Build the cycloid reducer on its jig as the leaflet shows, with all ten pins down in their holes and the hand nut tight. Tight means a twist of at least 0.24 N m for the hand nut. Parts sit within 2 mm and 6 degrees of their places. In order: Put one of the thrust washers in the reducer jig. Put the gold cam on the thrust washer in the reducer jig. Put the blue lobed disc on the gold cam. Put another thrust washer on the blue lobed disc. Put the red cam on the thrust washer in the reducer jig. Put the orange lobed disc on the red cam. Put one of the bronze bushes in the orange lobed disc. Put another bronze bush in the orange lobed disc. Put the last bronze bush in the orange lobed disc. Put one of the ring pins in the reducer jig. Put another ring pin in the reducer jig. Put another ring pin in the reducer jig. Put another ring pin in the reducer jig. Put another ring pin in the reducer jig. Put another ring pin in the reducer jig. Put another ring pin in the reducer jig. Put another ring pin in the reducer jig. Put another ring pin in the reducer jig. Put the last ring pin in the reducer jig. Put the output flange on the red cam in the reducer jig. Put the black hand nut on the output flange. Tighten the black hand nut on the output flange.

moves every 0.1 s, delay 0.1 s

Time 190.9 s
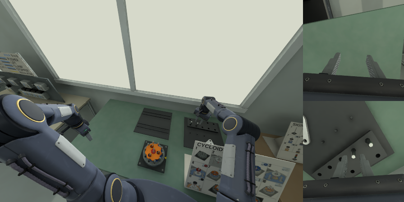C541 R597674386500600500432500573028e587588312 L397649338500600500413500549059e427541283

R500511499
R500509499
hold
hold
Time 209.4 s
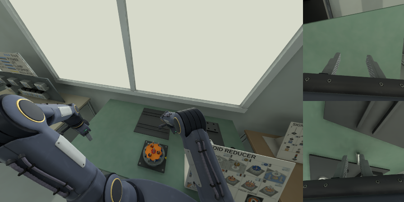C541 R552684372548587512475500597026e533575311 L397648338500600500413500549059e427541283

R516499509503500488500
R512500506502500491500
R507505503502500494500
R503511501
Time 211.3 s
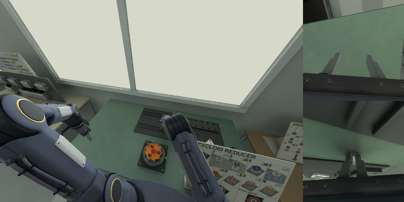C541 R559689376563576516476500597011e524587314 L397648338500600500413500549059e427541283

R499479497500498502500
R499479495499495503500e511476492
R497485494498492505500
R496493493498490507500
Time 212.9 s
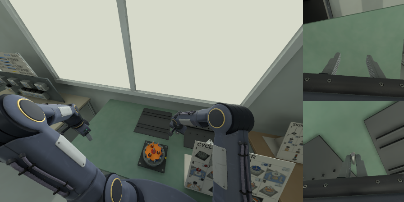C541 R549677363512598517418501558011e563563304 L397649338500600500413500549059e427541284

R494497490491485506500
R493497489491485505500
R493497489490485505500
R493497490490486504500
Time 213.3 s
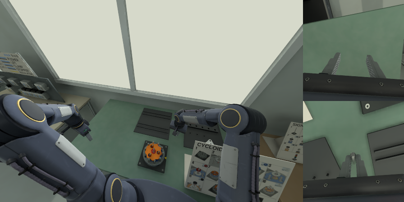C541 R546676360503600506408500540011e570565304 L397649338500600500413500549059e427541284

R494497490490485503500
R494497489490485502500
R493498489489485502500
R493497490489485501500
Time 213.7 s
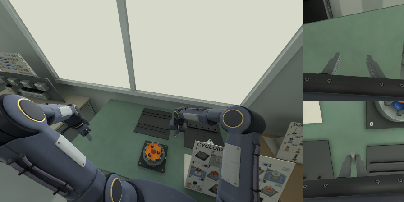C541 R543675356498600491402500518011e573569307 L397649338500600500413500549059e427541284

R494497490490485501500
R493497490490486500500
R494498489489486499500
R493497489489485499500
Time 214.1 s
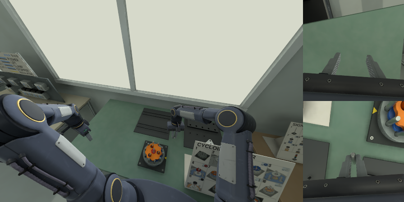C541 R540674352501597475400500496011e572573310 L397649338500600500413500549059e427541284

R493497490490485499500
R494497490490485498500e488513510
R494497489490485497500e486514510
R494497490490485496500
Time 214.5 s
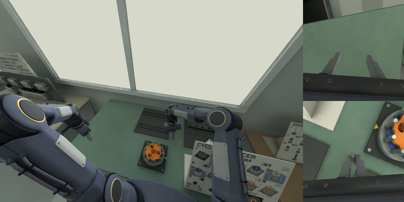C541 R537674348511591461403500474011e567579314 L397649338500600500413500549059e427541284

R495497491490485496500
R497497492490485495500
R500498494491485495500
R502498497491484494500
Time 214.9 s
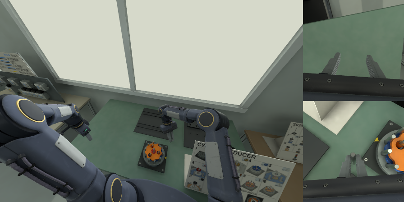C541 R535672344526584452412500453011e559583318 L397649338500600500413500549059e427541283

R505497500492485494500
R507497502492485493500
R509497503493486493500
R510498503493487493500
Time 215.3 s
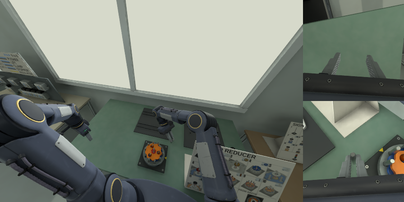C541 R536671345545574450425500434011e551588320 L397649338500600500413500549059e427541283

R508504503495489495500
R506510502496491496500
R504513501498495497500
R502512499
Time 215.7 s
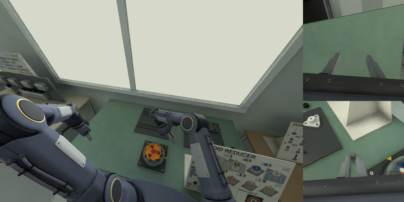C541 R540673346559565452437500422011e545593321 L397649338500600500413500549059e427541283

R501507499
hold
hold
hold
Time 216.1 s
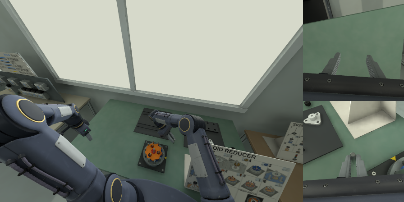C541 R540677347560564453438500421011e544595322 L397649338500600500413500549059e427541283

R500505498
R500510498500499500500
R501510498
R501507499
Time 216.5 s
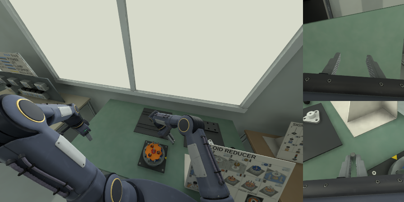C541 R540680346561564453439500421011e543597322 L397649338500600500413500549059e427541283

R501506499
R501504499500500501517
R501502499
R501501499501500500500
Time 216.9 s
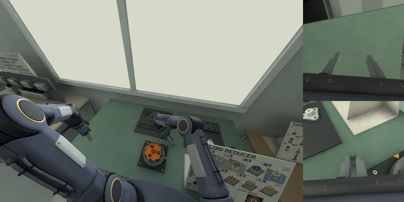C541 R540682346560565453439500421011e543599323 L397649338500600500413500549059e427541283

hold
hold
hold
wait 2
R500492499
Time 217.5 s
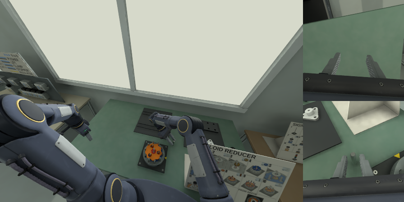C541 R540682346560565453439500421028e543599323 L397649338500600500413500549059e427541283

R500484499
R501476498
R502474497501499501500
R504479495502497504500
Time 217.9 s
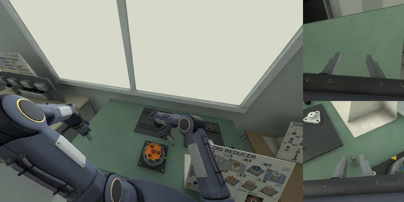C541 R540676346560565454439500421028e544594321 L397649338500600500413500549059e427541283

R507488494504495507500e520476493
R510495492506494509500e526475491
R512499491508493511500
R512501490508492512500
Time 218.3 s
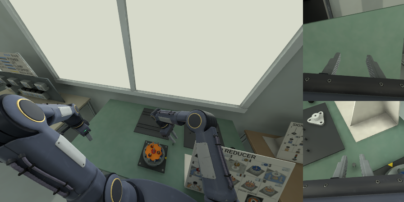C541 R543671344557573462444500417028e552583318 L397649338500600500413500549059e427541283

R511501491507491513500
R508501492507491514500
R506501495507491514500
R502501497506491514500
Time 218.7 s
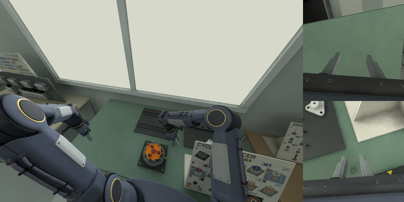C541 R547671341546586478456500410028e565572311 L397649338500600500413500549059e427541284

R499501500506491514500
R496501503506491514500
R493501506505491515500
R491501508504491515500
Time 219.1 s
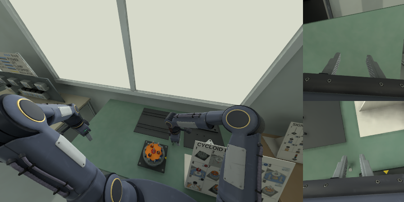C541 R546672341529595491469501405028e575567305 L397649338500600500413500549059e427541284

R489501508504491515500
R490501507503492513500
R492500506502493511500
R494500504501495508500
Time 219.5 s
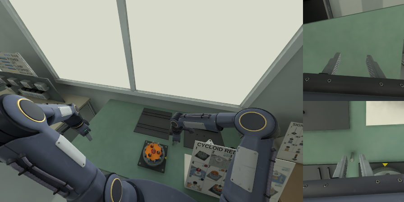C541 R541673345507600499483500401028e584569302 L397649338500600500413500549059e427541284

R497500502501497505500
hold
hold
hold
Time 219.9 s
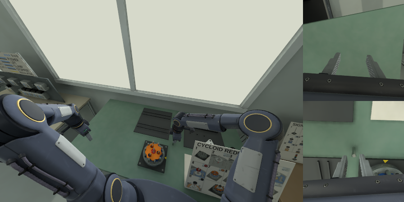C541 R540673346500600500487500401028e586570302 L397649338500600500413500549059e427541284

hold
hold
hold
R501500498
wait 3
R500504499500500501500
R499508499
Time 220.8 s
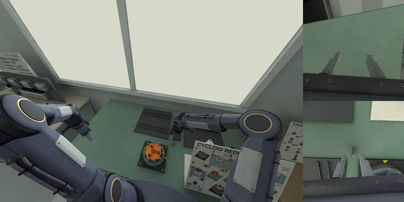C541 R540673346500600500487500401028e586570302 L397649338500600500413500549059e427541284

R500511499
R500511499e501509506
R500510499
R501508499
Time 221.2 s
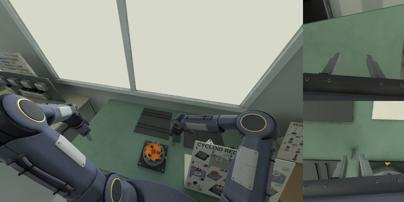C541 R540678346500600500487500401028e587572304 L397649338500600500413500549059e427541284

R501505499
R500501499
hold
R500499499500500500472
hold
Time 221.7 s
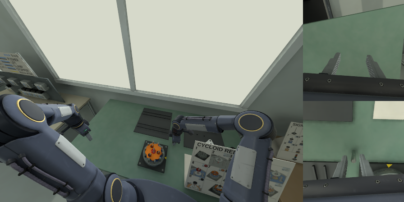C541 R540680346500600500487500401028e586574305 L397649338500600500413500549059e427541284

hold
hold
hold
hold
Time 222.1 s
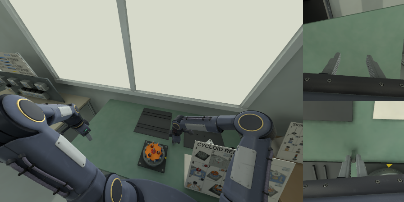C541 R540680346500600500487500401011e586574305 L397649338500600500413500549059e427541284

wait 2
R501492499
R501483499
R499473498
R498465497
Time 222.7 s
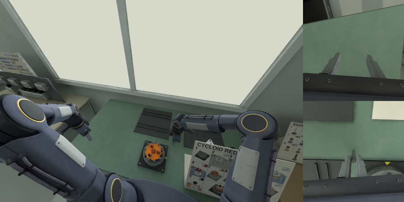C541 R540675346500600500487500401011e587572303 L397649338500600500413500549059e427541284

R492457495500501500500
R486454492
R476457487500502500500
R467465483
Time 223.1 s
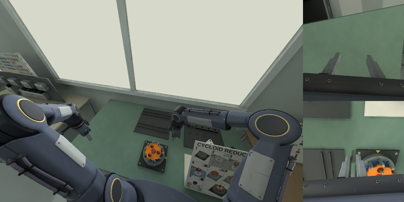C541 R535657344500600500485500401011e586563296 L397649338500600500413500549059e427541284

R460476479500503501500e483490499
R456485478500503501500
R455494477500503500500
R454498477500503500500
